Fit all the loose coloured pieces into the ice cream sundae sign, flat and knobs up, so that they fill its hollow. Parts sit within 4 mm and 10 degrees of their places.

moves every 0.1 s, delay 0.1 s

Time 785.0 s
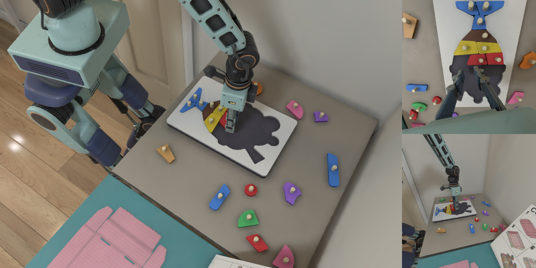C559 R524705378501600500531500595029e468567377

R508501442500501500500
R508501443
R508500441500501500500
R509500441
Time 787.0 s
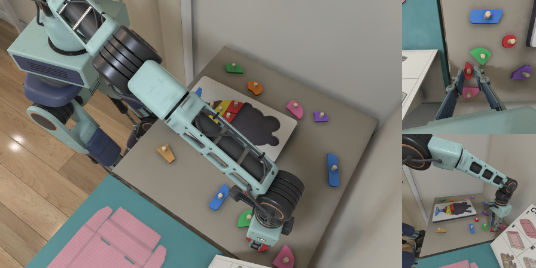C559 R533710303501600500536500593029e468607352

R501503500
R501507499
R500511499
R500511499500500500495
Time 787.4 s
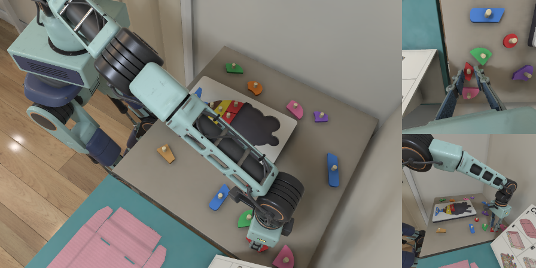C559 R533712302500600500536500593029e468610352

R501508500
R501505500
hold
hold
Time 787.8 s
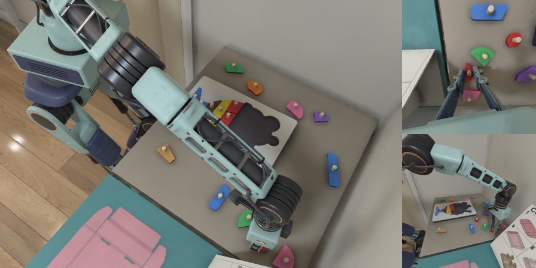C559 R533714302501600499536500593024e469611352

R500503501500500500500
R500503501500500500476
hold
hold
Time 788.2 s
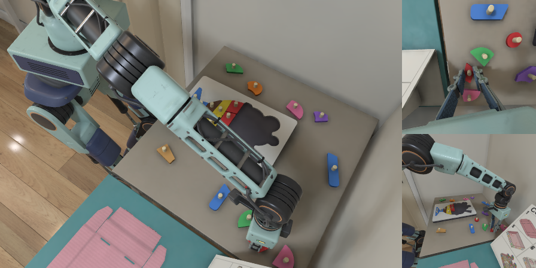C559 R534714302501600499536500593018e469611352

hold
hold
hold
hold
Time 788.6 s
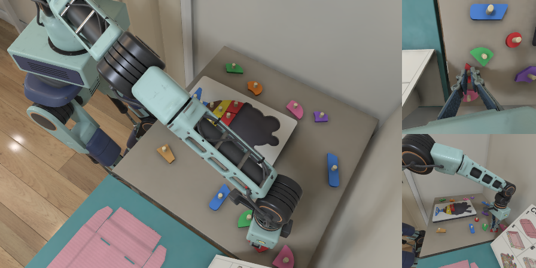C559 R534714302501600499536500593010e469611352

hold
R500495500
R499487500
R499475501500501500500
R499470505500502500500
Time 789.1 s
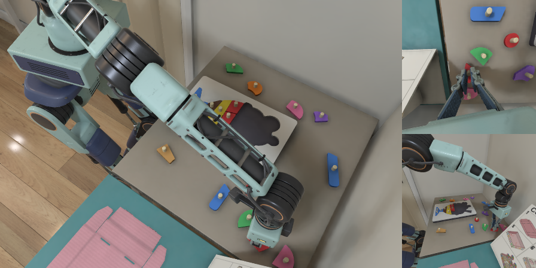C559 R533709303501600499537500593010e468606353

R497474513500505500500
R494482523501509500500
R490491536501514500500e490463507
R488497546501518501500e491462512
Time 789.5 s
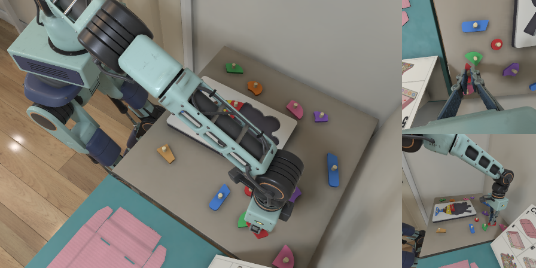C559 R531701315501600499552500586010e464591355

R486500553500521501500e494462516
R486500556501523501500e498463522
R486500558501523500500e501466525
R486500558501523501500
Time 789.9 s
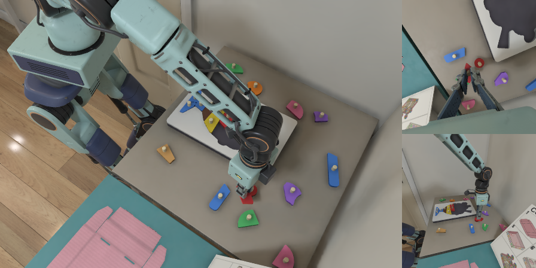C559 R526701337501600499575500567010e463575364

R485499557501523501500
R485500558501523501500
R486500557501523500500
R487500557501522500500
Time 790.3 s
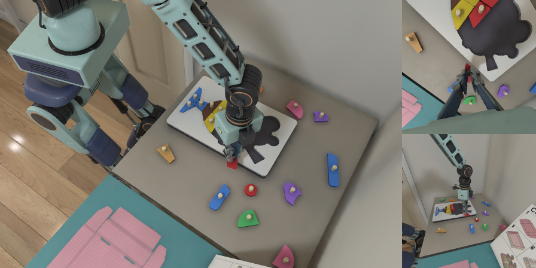C559 R520701362501600499593499537010e465563379

R487500552500521501500
R489502545500518501500
R492505534501514500500
R494508522501509500500
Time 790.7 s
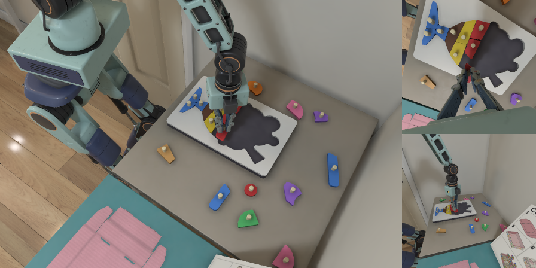C559 R515702382501600499599499511010e469557392

R497510512501505500500
R499511505
R500509501e505506497
R500507500e504505497
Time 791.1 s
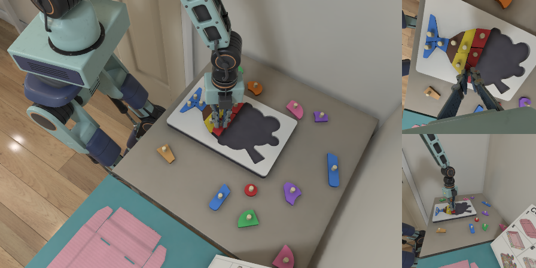C559 R515706385501600500600499507010e471559393

R500504500e503503498
R500503500e502502499
Re501501500
hold
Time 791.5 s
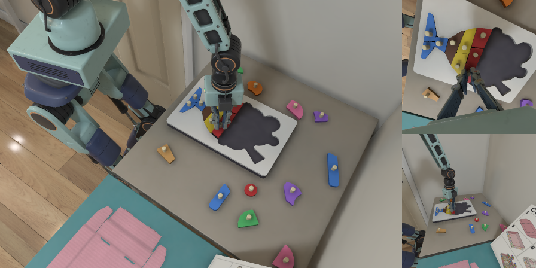C559 R515707385501600500600499507010e472560392

hold
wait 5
R500502499
R500503499
R500505499
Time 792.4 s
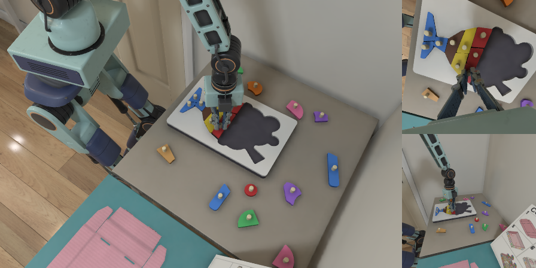C559 R515708385501600500600499507010e473561392

R500505500499502500500
R500504500499503500500
R500503501500503500500
R500503500500503500500
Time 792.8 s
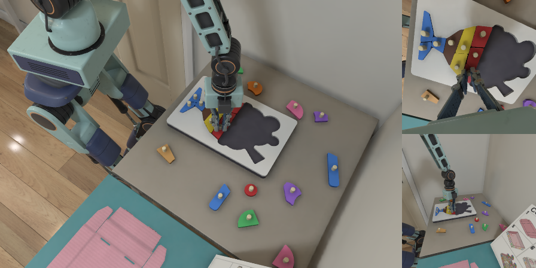C559 R515710385501600499600499503010e474562393

hold
hold
hold
R500500500500500500510
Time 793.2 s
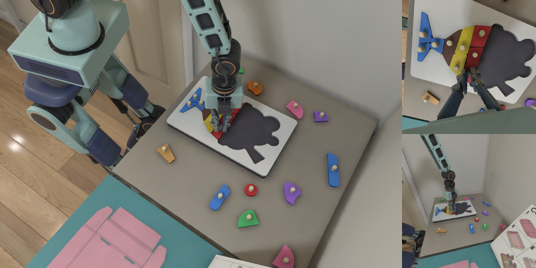C559 R515710385501600499600499502010e475562393

R500500500500500500509
hold
hold
R499497501
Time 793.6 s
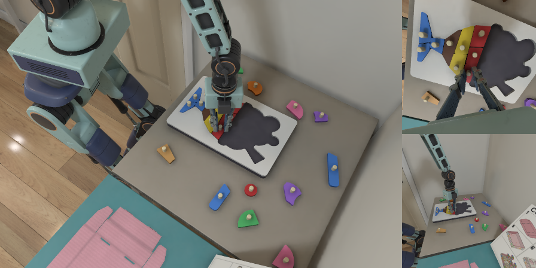C559 R515710385501600499600499502019e475562393

R499491501
R500487498500503500510
R501487493500507500500
R501492485500514500500
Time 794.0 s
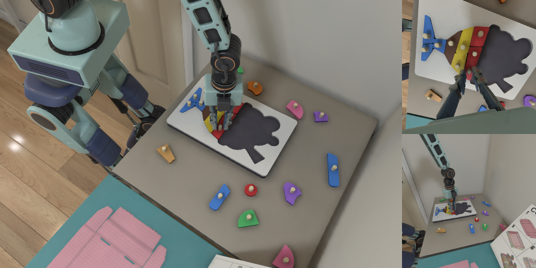C559 R514706384501600499600499497027e472559394

R500496477500523500500
R499500469501531500500e498504488
R499500462500538500500e499506486
R499500458500541500500e500507489
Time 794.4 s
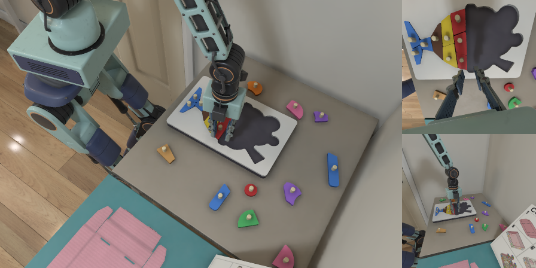C559 R514705371501600500589499454029e471560390

R499500458500543500500e502508491
R499500458500543500500e504509491
R499500458500542500500e505510491
R499501458499542500500e506511491
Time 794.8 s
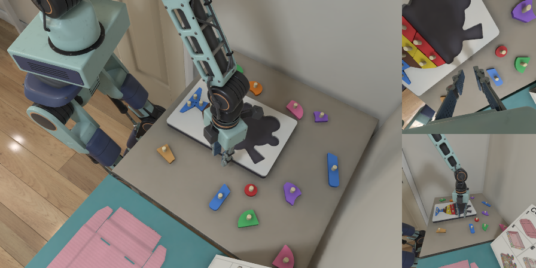C559 R513705352500600500542500409029e472564385

R499500459499541500500
R499500462499538500500
R499502469499531500500
R500505477499523500500
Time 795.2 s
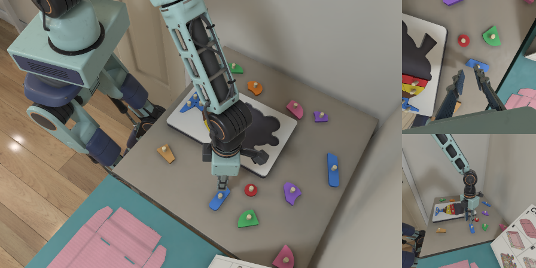C559 R512705335500600500483500401029e475570382

R500508486499513500500
R500509493500506500500
R500508498
R500506500
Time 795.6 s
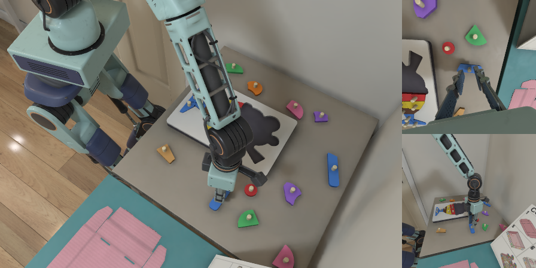C559 R513709332500600500474500403029e477574379

R500504500499500500500
R500502500
hold
hold
